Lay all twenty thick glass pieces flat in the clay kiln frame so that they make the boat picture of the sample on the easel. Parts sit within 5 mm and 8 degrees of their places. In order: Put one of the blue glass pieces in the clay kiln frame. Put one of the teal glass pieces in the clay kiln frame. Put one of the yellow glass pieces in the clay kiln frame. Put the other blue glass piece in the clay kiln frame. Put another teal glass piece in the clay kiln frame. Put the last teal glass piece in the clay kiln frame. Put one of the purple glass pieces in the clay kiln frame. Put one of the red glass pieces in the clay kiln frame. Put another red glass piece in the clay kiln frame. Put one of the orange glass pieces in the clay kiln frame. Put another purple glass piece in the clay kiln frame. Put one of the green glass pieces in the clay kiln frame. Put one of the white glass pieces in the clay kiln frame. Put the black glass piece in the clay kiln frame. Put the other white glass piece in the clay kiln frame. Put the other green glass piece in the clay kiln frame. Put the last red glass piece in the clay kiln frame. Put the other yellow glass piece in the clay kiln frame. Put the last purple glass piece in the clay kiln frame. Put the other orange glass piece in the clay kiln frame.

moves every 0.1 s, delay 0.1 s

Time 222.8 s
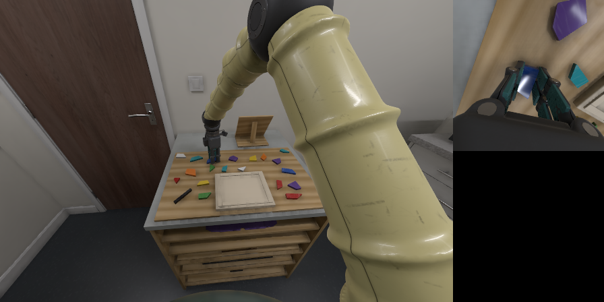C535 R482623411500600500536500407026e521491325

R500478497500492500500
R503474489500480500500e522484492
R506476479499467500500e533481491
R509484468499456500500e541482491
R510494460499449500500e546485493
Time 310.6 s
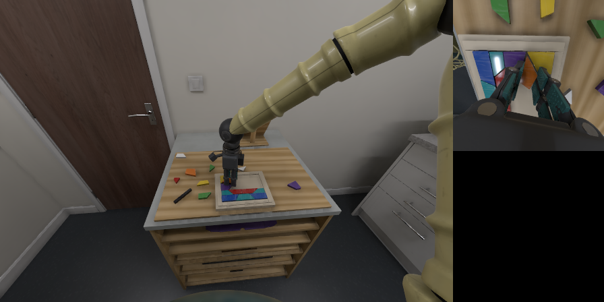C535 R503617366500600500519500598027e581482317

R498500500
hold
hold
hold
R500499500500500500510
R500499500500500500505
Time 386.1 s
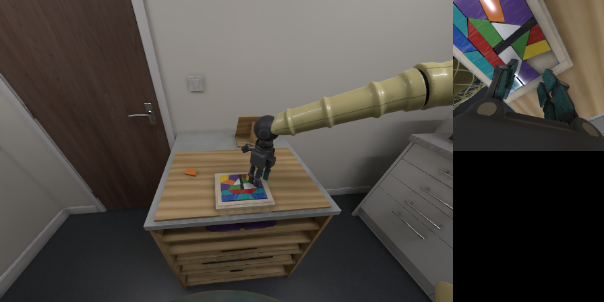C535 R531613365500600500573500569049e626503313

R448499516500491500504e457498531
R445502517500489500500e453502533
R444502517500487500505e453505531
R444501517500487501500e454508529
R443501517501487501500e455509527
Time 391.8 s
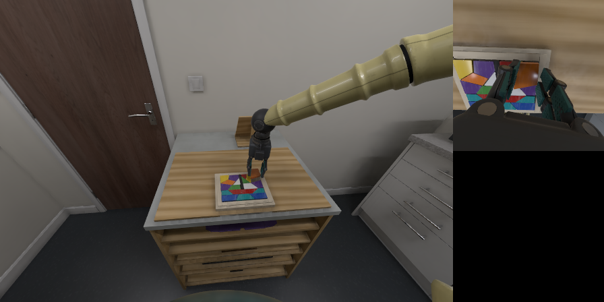C535 R532613374500600500598500482042e611490311

hold
hold
hold
hold
hold
hold
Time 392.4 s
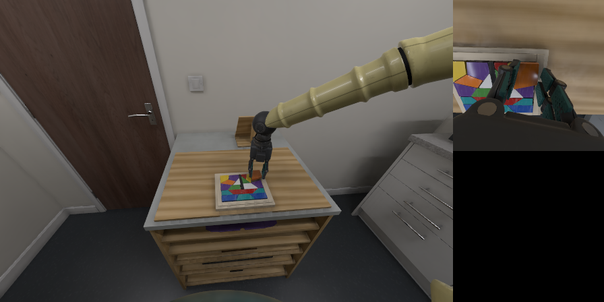C535 R533614374500600500598500482042e611490311

R499500500
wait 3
R500500500
R500503500
R500505500
R499505500
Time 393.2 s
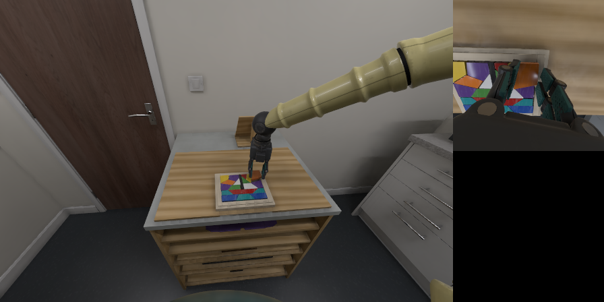C535 R533615374500600500598500482042e610490312

R499504499
R498502497
R497501496
hold
R499501500
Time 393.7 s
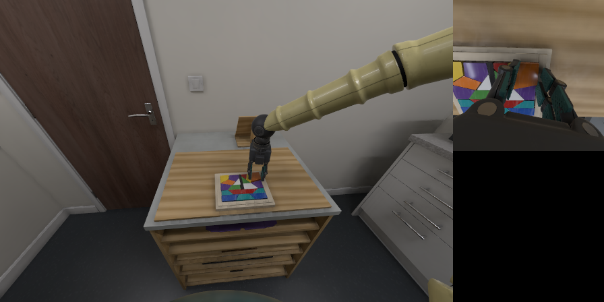C535 R532617373500600500598500482042e609490313

hold
hold
hold
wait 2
R500500499500500500510
R499500499500500500506
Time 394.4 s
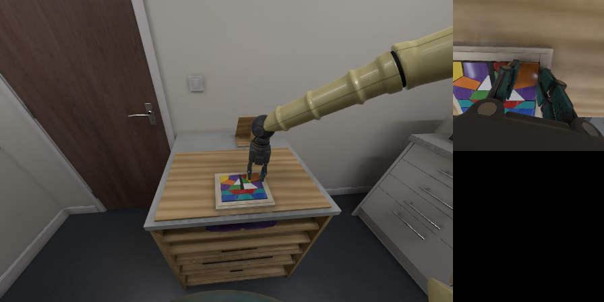C535 R532617373500600500598500482042e609490313

hold
hold
hold
hold
hold
R500492500e504500497
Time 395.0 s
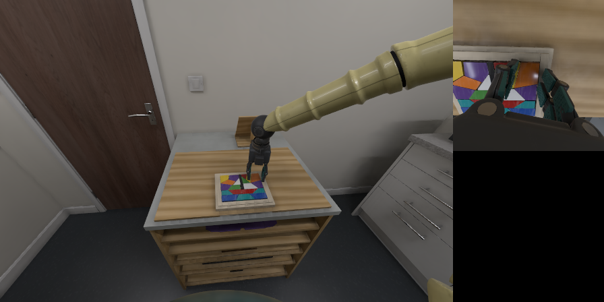C535 R532617373500600500598500482048e609490313

R501483500500500500509e507497492
R503468499e510492483
R506455497500501500531e514489475
R516447494e522489466
R527446491500500500534e528491461
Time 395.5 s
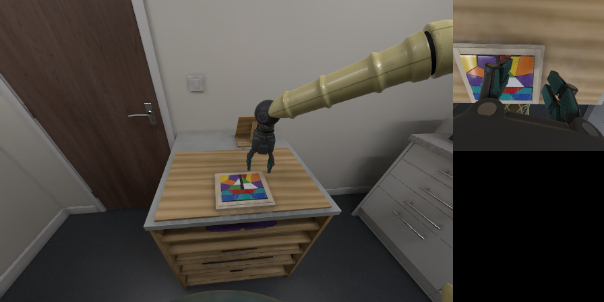C535 R536598372500600500598500481081e617486301

R534453489e531496461
R534462489499500499521e529500465
R525475492499500499500
R515486495
R507494498
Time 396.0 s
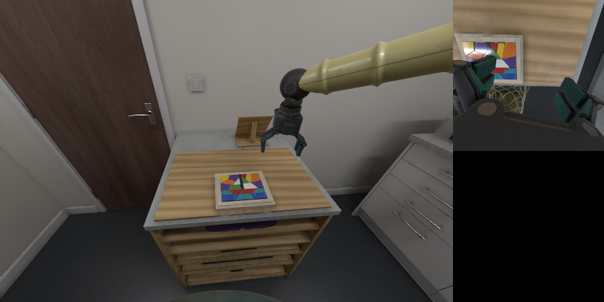C535 R550580367500600500598500482112e630485285

hold
hold
hold
hold
hold
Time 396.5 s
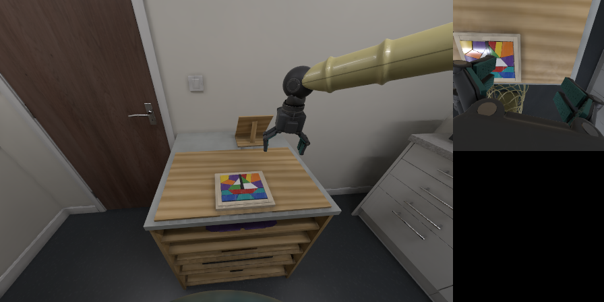C535 R551579367500600500598500482112e630485285

hold
hold
hold
hold
hold
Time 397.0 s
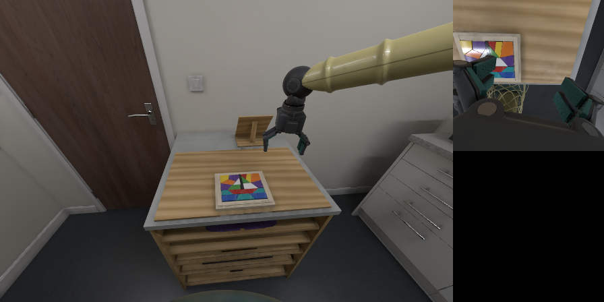C535 R551579367500600500598500482112e630485285

done
